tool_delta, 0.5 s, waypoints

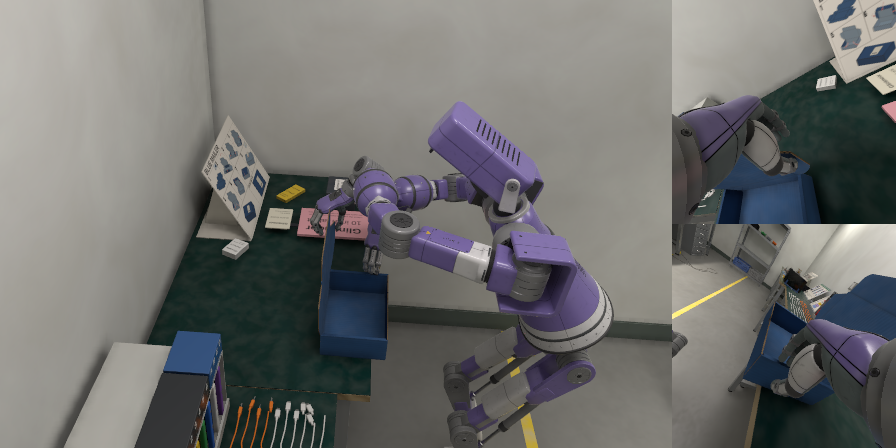R 173 1200 1469, -7 97 -24, -22 -25 -94, 32, tips 15 23 125, 21 70 125, 4 71 125, -13 71 121. L 21 1076 1502, -1 100 -1, 98 1 17, 37, tips 15 -20 124, 22 -72 126, 4 -72 125, -12 -72 122. Base. Camera 2065, 2 58 82, 100 -4 0

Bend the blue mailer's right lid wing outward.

R500498507502501500501t500500500i500501501m499503502r500499500 L497517497500500530498t500498500i500500500m500500500r500500500 B500500500
